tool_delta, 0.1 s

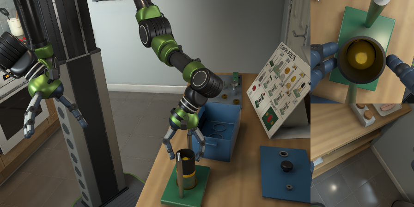R -287 374 621, 29 71 -64, -68 -32 -66, 126, tips 0 -75 146, 12 74 147, -12 74 147. L 39 572 714, -5 94 -34, -99 1 17, 62, tips 0 40 145, 12 -39 147, -12 -39 147. Base. Camera 707, -4 47 88, 100 9 0

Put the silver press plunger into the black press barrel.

Ri500500500m500500500 L507499476501503497501t500500500i500500500m500500500 B500500500
